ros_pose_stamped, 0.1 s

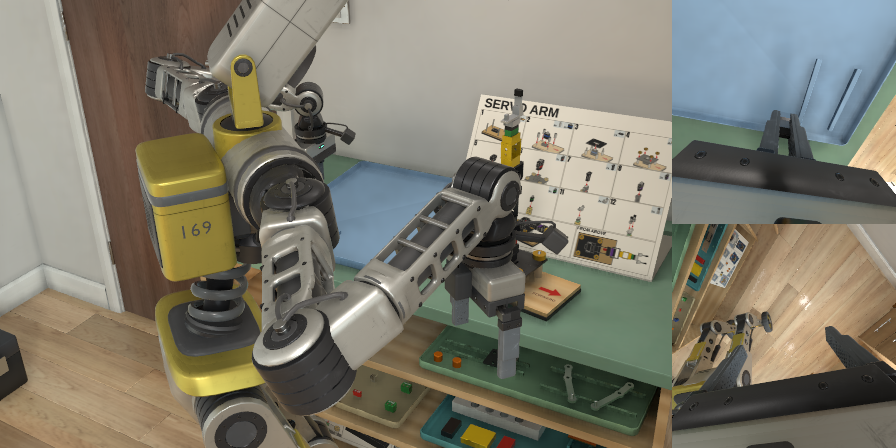R 219 -409 249, 0 0 -100, 0 -100 0, 110. L 269 447 77, 1 0 -100, -79 -61 0, 13. Base. Camera -205 -1179 876, 27 84 -46, 94 -33 -6
right_pose: {position: {x: 0.2189, y: -0.4087, z: 0.2492}, orientation: {x: 1.000, y: 0.000, z: 0.000, w: 0.000}}
right_gripper: {position: 0.1100}
left_pose: {position: {x: 0.2687, y: 0.4465, z: 0.0773}, orientation: {x: -0.897, y: 0.441, z: -0.003, w: 0.000}}
left_gripper: {position: 0.0126}
base: {forward: 0.0000, left: 0.0000, turn_left: 0.000}

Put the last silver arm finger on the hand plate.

right_pose: {position: {x: 0.2192, y: -0.4086, z: 0.2491}, orientation: {x: 1.000, y: 0.000, z: 0.000, w: 0.000}}
left_pose: {position: {x: 0.2871, y: 0.4127, z: 0.1103}, orientation: {x: -0.921, y: 0.390, z: 0.001, w: -0.001}}
left_gripper: {position: 0.0000}
